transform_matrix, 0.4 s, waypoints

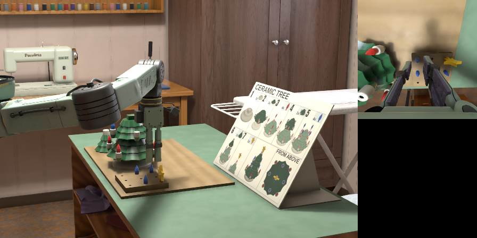R 666 -31 81, 0 0 -100, -13 -99 0, 28. Base. Camera 61 -1482 535, 42 88 -22, 90 -43 0
matrix: 0.992 -0.126 0.000 0.666 -0.126 -0.992 -0.002 -0.031 0.000 0.002 -1.000 0.081; gripper: 0.028
base: 0.000 0.000 0.000

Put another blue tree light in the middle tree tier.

matrix: 0.992 -0.126 0.000 0.664 -0.126 -0.992 -0.002 -0.030 0.000 0.002 -1.000 0.044; gripper: 0.024
